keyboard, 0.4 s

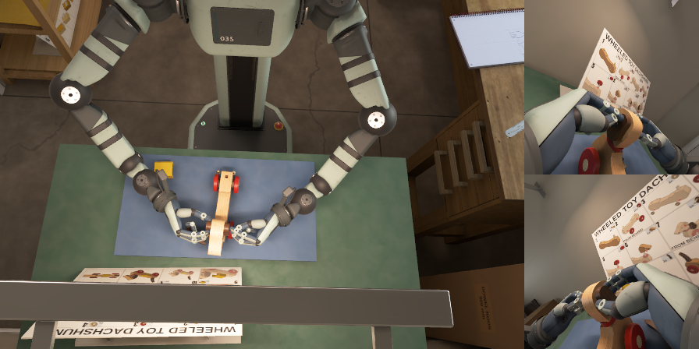R -82 942 178, 99 4 -12, -12 -5 -99, 19, tips 14 22 104, 20 54 105, 4 55 105, -8 36 47. L -14 939 172, -100 -2 10, 10 0 100, 0, tips 13 -45 101, 19 -40 104, 4 -40 103, -8 -36 47. Base. Camera 1065, 6 95 32, 100 -6 0

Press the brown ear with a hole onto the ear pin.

R> a3 x15 L> d4 f1
